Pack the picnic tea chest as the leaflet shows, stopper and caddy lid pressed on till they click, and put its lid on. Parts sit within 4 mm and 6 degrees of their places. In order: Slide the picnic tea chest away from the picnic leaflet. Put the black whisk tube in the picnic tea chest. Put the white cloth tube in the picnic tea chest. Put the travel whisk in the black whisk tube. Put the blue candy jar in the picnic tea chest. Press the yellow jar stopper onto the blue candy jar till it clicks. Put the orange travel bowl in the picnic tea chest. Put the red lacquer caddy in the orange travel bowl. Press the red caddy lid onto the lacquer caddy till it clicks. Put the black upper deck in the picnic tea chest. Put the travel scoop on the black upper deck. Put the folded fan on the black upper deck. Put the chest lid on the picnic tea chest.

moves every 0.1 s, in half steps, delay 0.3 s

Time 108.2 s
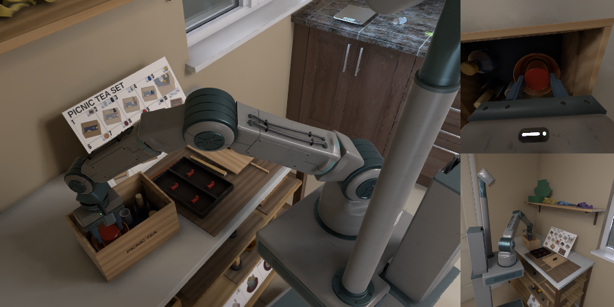C542 R412709397500600500427500432051e487602387

R500502500500500500510
hold
hold
hold
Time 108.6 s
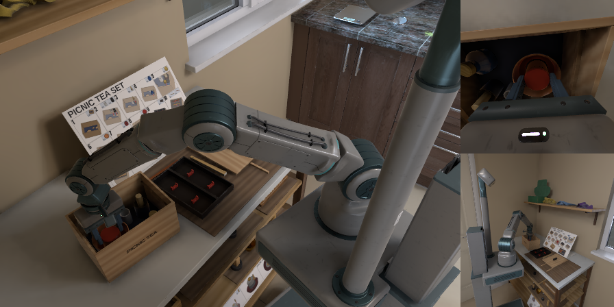C542 R412710397500600500427500432051e487603387

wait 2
R502472501
R502442501498498499500
R503426500498494499500
R506430502498486499500
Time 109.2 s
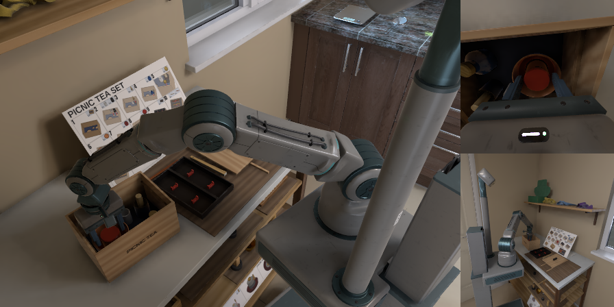C542 R412710397500600500427500432061e487603387

R511450505496476495500
R517470510496468492500
R518482516496464492500
R523484516495462494500
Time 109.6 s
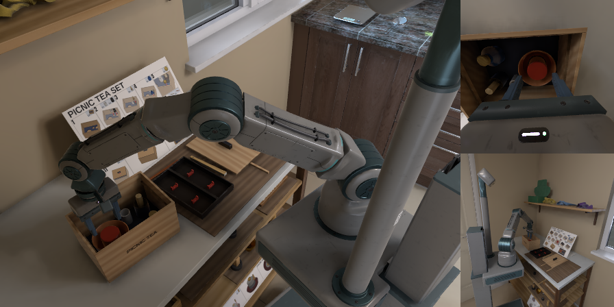C542 R412696397500600499431500428061e491596388

R524486517497464493500
R526488519497464493496e506492509
R526492519497464490500e505494511
R526492519499464492494
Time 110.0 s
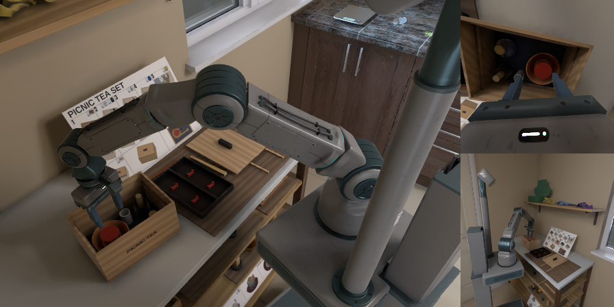C542 R416691400506600496452500413061e493593393

R525492520499464492500
R526492519499464492500
R525494520499464492500
R526494521500464493496
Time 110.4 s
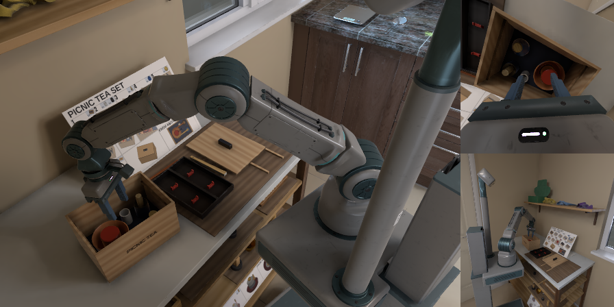C542 R422689404513599497477500403055e494591396

R528494523501464491500
R526494521501464491500
R525496520503464492500
R526496521503464492496
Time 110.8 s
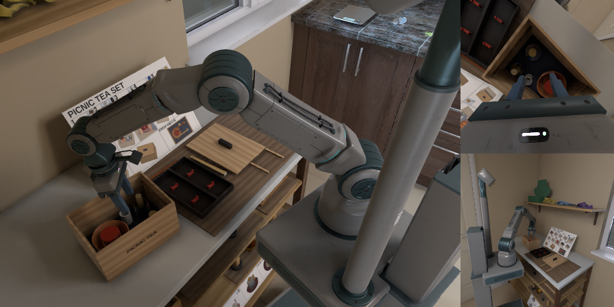C542 R427687409519598501505500400051e496589399

R525494523503464492500
R525494523503464492500
R525496523504464491500
R524498522506464492496
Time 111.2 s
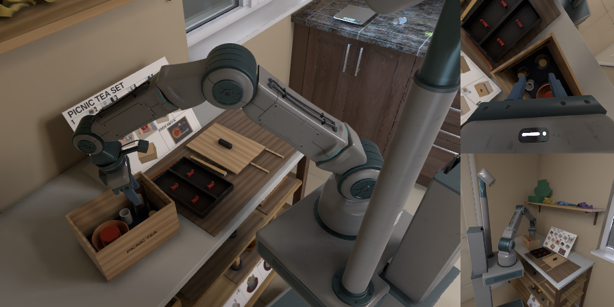C542 R433686413523597508532500405047e498587400

R524496522505464493500
R525496523505464493500
R524498525506464495500
R523498523506464495496
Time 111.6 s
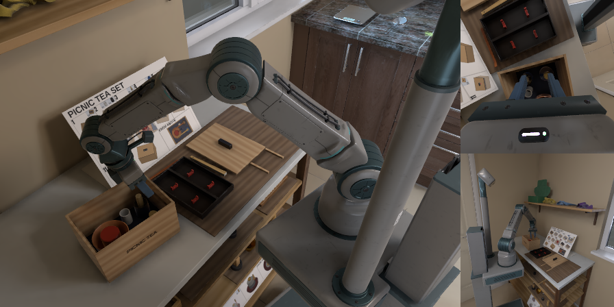C542 R438685419526595518557500418043e500584401

R524496522506464495500
R524496522508466496500
R523498523508466496500
R523498523508464496496
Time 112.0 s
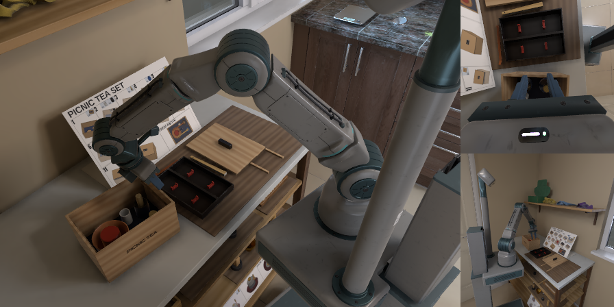C542 R443685424523593528578500437039e504580401

R523500523508464496500
R521498522508464499500
R521498522508464499500e527480490
R521498522508464499495
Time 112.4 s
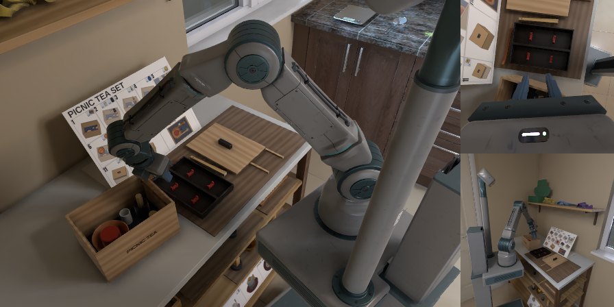C542 R448684429517591539592500460035e509576400

R521500522508464499500
R521500522508464499500
R520500524508464499500
R519502521509464501500
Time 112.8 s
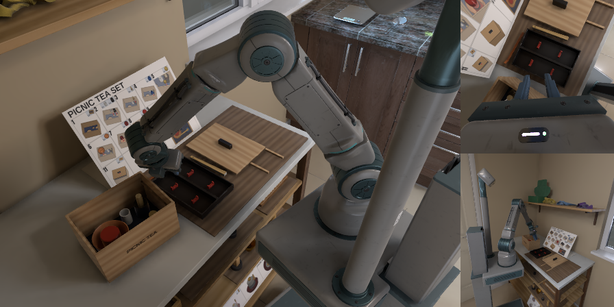C542 R452684433506588547599500487030e515572399

R519502521509464501500
R519500521509464501500
R517502522508464503500
R518502520509464504500
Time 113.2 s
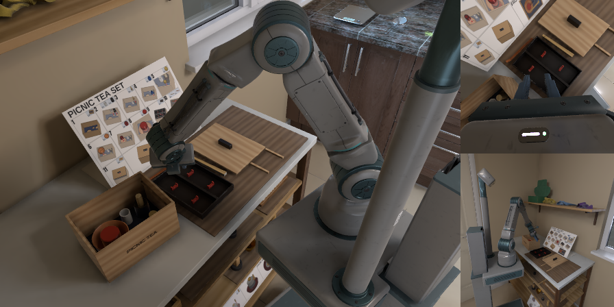C542 R456684438492585552599500515030e520568399

R518504520509464504500
R516504519508466503500
R517506517508466503500
R517508517507466505500e517492532
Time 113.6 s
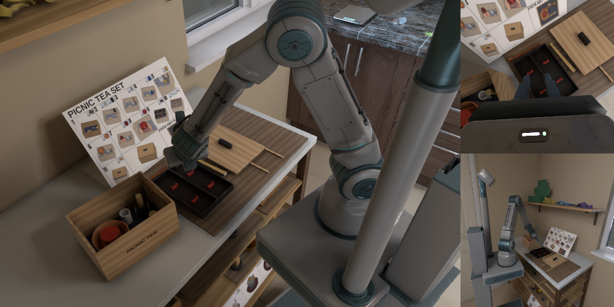C542 R460684443476581553591500541030e526565398

R516510516507466505500e517494559
R511514515508464506500e511500567
R504538508507472505500e481516560
R499564502503482502500
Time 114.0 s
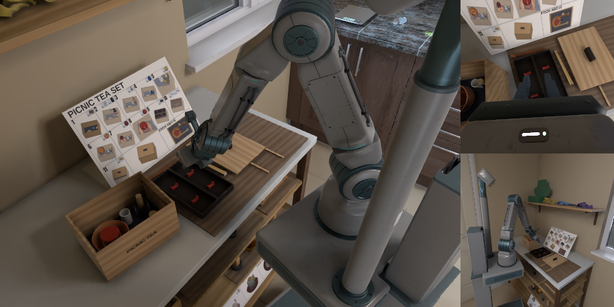C542 R464686446461578549577500563030e529563401

R497570500
R500560500
R501534498
R500512500500498500500
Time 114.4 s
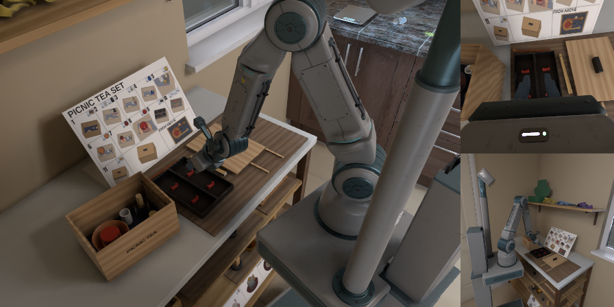C542 R465694448449575542563500577030e525567414

hold
hold
R488520503
R477544508
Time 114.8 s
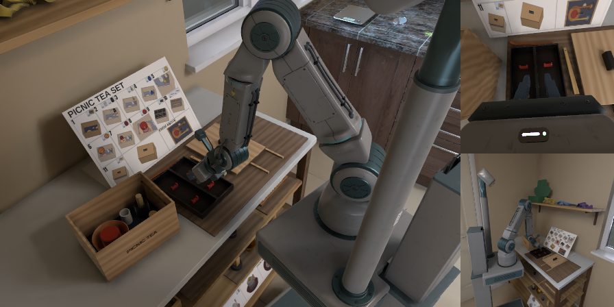C542 R465703447448575541562500578030e517572419

R477554511
R487550508502498501500
R496540502
R498532499
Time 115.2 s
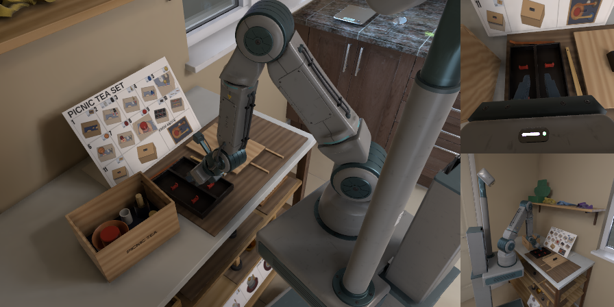C542 R463707448448575541562500578030e513576421

R500518500
hold
R500500500
R500500500501500498470
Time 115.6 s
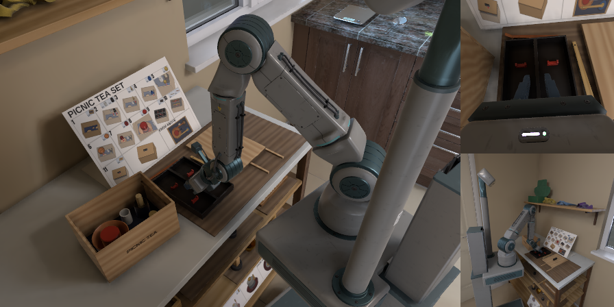C542 R461717449447575541562500579030e505585426

hold
hold
hold
hold
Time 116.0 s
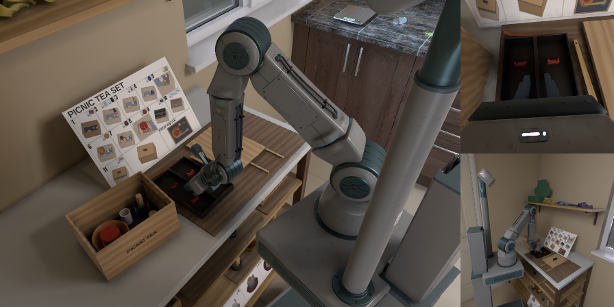C542 R461718449448575541562500579016e504585426

hold
R501470498500500500500
R501438498e547446469
R502412497e569428456
R501398498499502502500e585424450
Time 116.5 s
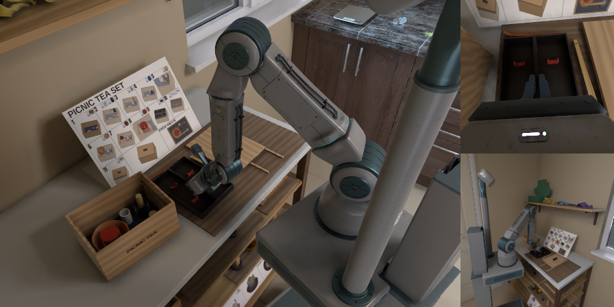C542 R461717449448575541562500579008e504585426

R501392498e593428449
R500394497500498503500e592440450
R496408495509490504500
R493426493519486504500
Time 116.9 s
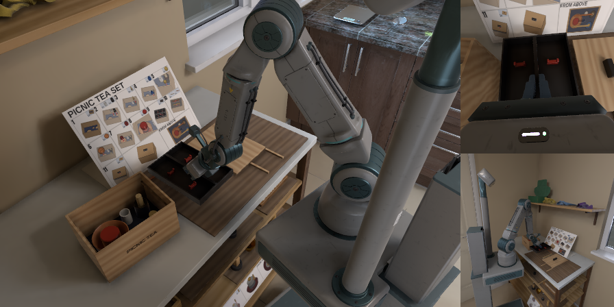C542 R461697449448575541562500578008e518571417

R491450491528492498500
R491470491530498492500
R492482487524498483500
R493488485515494476500
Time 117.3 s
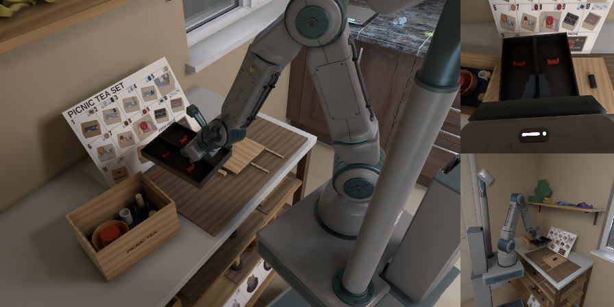C542 R460679448443569545556493582008e535561408

R494492481504492471500
R493496478496490468500
R488500472488486472500
R486500468482480477500
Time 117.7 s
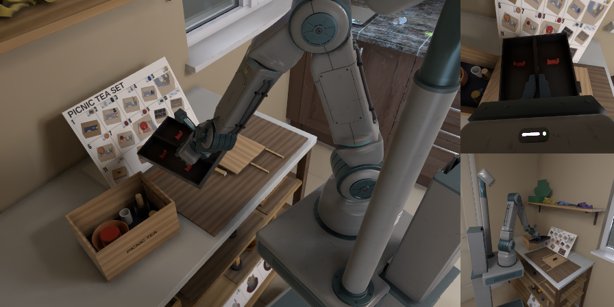C542 R459675445451569554551472582008e536561401

R484500467480474483500
R484500467481472489500
R482500467483470496500
R478502465484466501500
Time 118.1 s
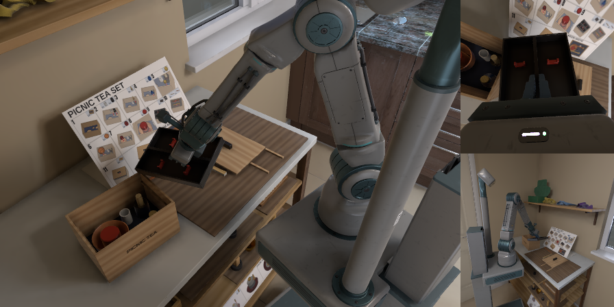C542 R456675439460582541535472589008e537560400

R477500464491464509500
R477500467498466513500
R477502464503466517500
R476504465506466516500
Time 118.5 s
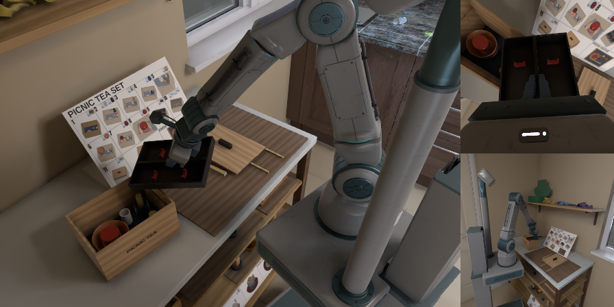C542 R452675431454586521512483598008e539560407

R475502463506468516500
R476502465504470518500
R476504465503468517500
R476506465500466514500
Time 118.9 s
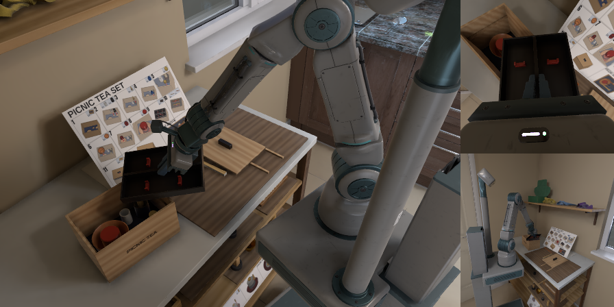C542 R446676423440580509488481597008e537560403

R478506465492466511500
R482506463485468507500
R486508465484468498500
R488510469484468491500
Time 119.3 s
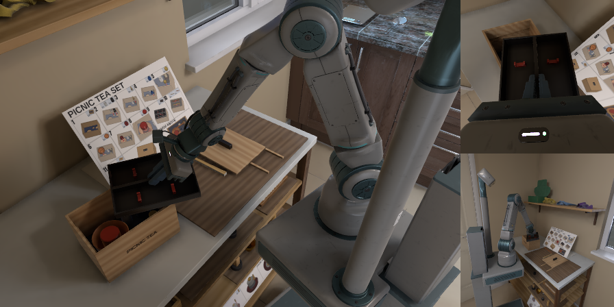C542 R441677415431572493467478592008e532562400

R488512472485470487500
R491512474489470485500
R496512478492476487500
R499510484495482489500
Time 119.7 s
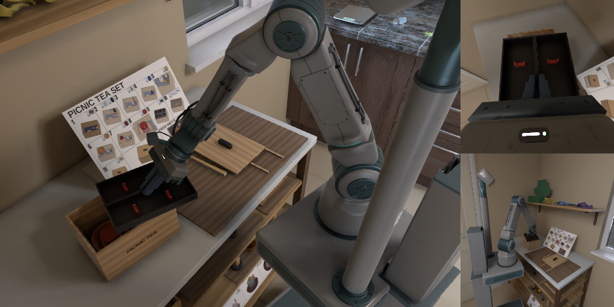C542 R438679408438572468446491584008e526565406

R499504492
R500502497
hold
hold
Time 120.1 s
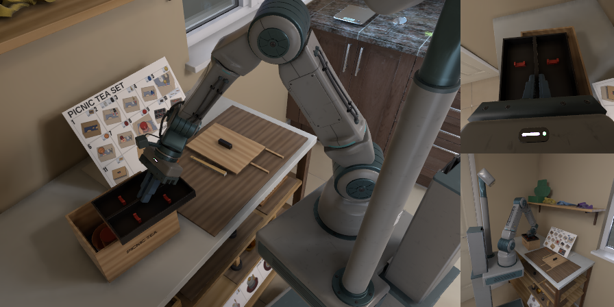C542 R438682404452575455432501574008e520569408

R472498502502498501500
R444496502504498501500
R430496502504498501500
R430498502506498502500
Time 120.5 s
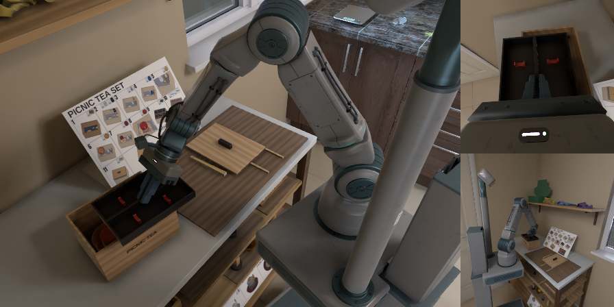C542 R437682404452575455432501574008e519569408

R450508501
R473518500
R490516497
R499510494502500501500
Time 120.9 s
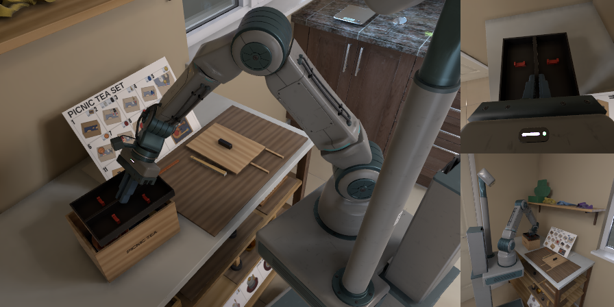C542 R422682404452576457431497572008e512574407

R501504491
R500502493
R500502497497500500500
R500504500496500499500
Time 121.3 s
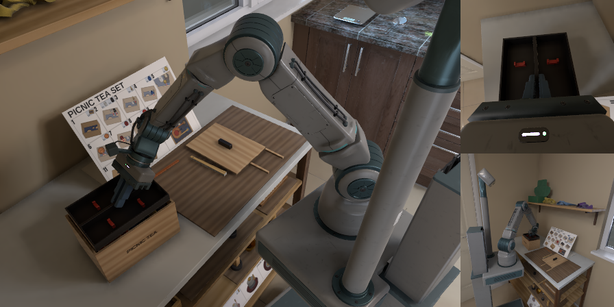C542 R420685403452576457431497572008e509577407

R500506500494500498500
R500508500493500500500
R500508500493500500500
R500510500
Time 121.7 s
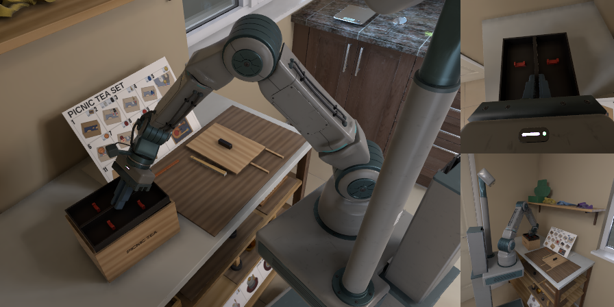C542 R420686402452576456431498572008e508577407

R500518500
R502528501
R500534503
R500532503
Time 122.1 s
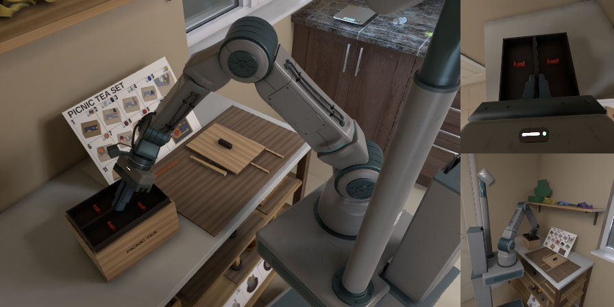C542 R420688402452574453431502572008e506579409

R500518503
hold
hold
R500502500500500500516
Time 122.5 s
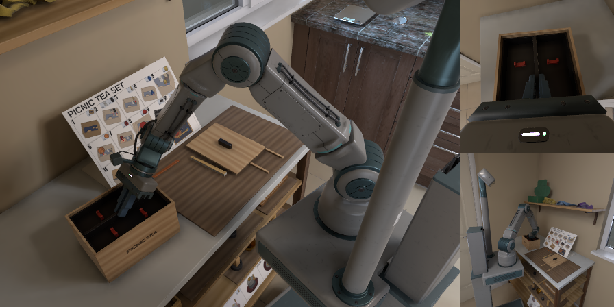C542 R420695403452574453431502572008e503582411

hold
hold
hold
hold
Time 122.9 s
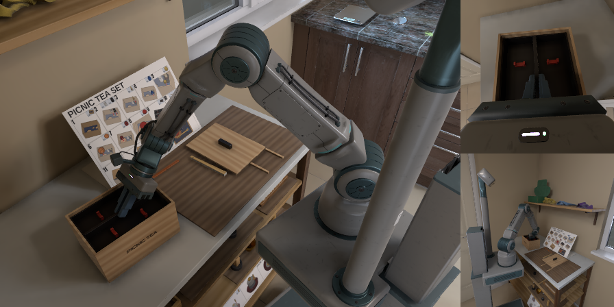C542 R420695403452574452431502572021e503583411

hold
R500470500
R502442504
R512434528501500498500
R520448558502498497500
R524472583505498496500
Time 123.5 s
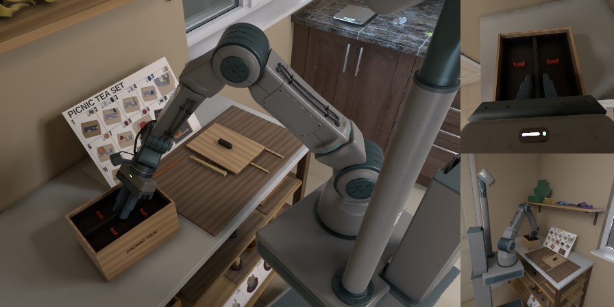C542 R420693403452574452431502572024e504582411

R528496599505498496503
R532512604505498496500
R533520605505498496505
R532522604505498496500
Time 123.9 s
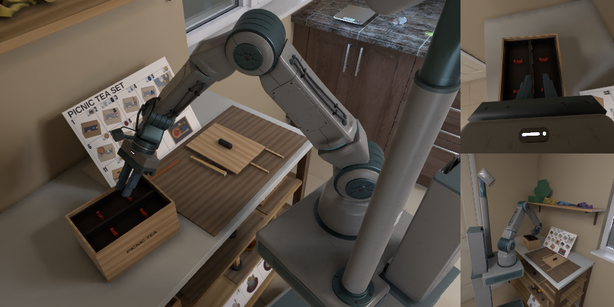C542 R424682414454576454431501572024e510576412

R531524601505496496500
R531528601505496496500
R530530603505498496500
R529534600506498495500
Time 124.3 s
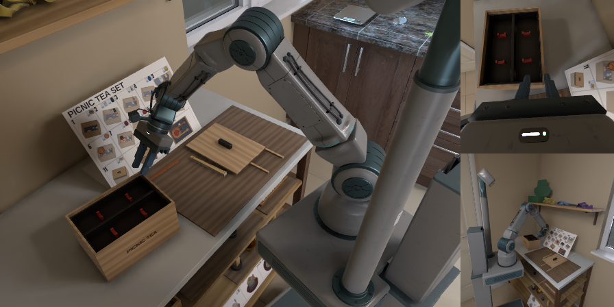C542 R430686437457579456429501571029e509580422

R529540597506498495500e483542544
R524552583505498496500
R520560566504498498500
R510560537
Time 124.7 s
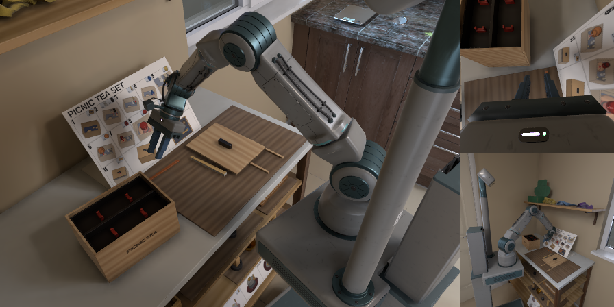C542 R437692459460581458428500569029e506587432

R503552512
R500530500
hold
hold
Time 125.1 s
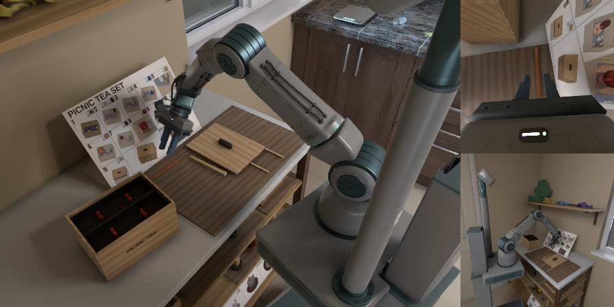C542 R441705473462583459427500568029e503597442

hold
R481512479501502498500
R464526462
R461538458500502500500
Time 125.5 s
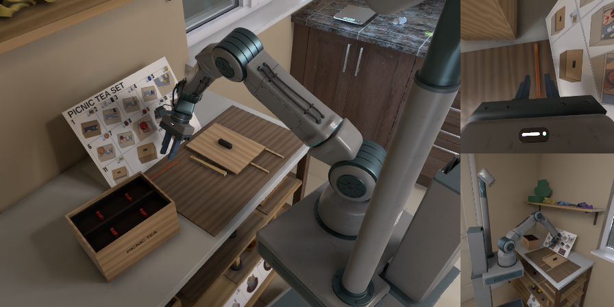C542 R441708473462583459427500568029e502599443

R472544470
R485542487
R493536495
R500522500
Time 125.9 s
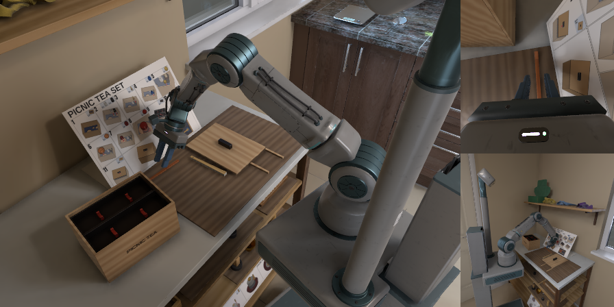C542 R435713467462583460428500569029e498602440

hold
hold
R502504501501500498472
hold
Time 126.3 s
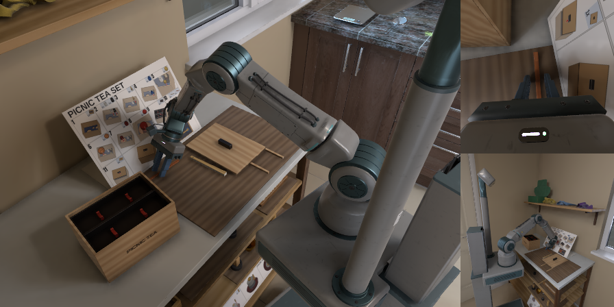C542 R433720465461583460428500569028e496606441

hold
hold
hold
hold
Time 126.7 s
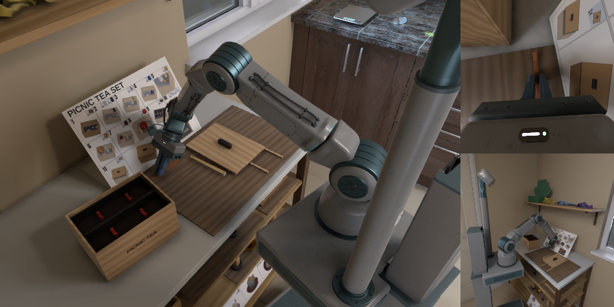C542 R433720465462583460428500569009e496606441

R500474500
R500444500499504502500
R498424496501514506500
R493426493502526511500
R490444490502530518500
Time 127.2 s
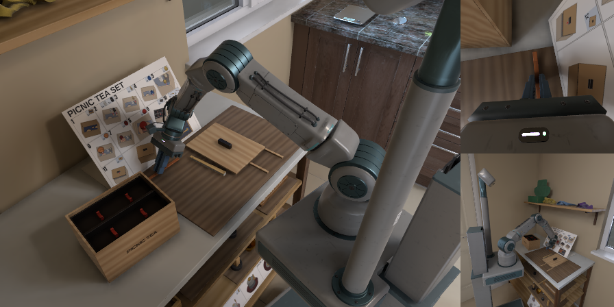C542 R433717465461583461428500570009e496605440

R488464489502530521500
R490474490504532518500
R489478487506532516500e522464476
R490478486506534512500e517468470
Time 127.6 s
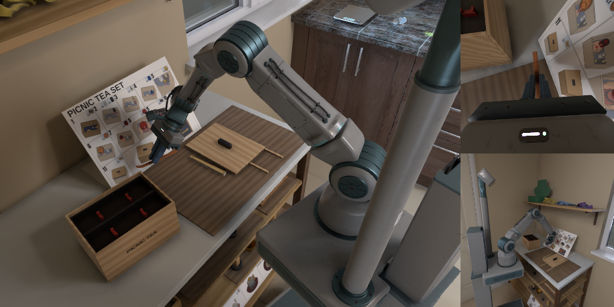C542 R431703463447579470443492582009e503592436

R492478484505536506500
R492480484503538502500
R493480483503538500500
R494480481502538497500
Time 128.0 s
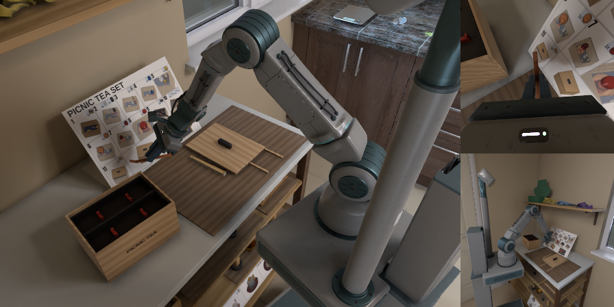C542 R428698460434574489466484593009e508584432

R492480480501538496500
R493482478496536495500
R493482478493536493500
R493484478490536493500
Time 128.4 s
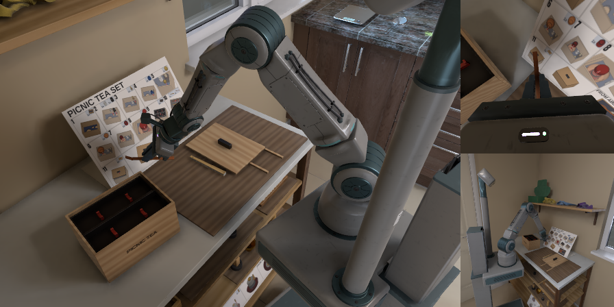C542 R427694456434575509494482598009e510579421

R493484475489536495500
R493486475487534493500
R495486477486534492500
R496486478486534492500
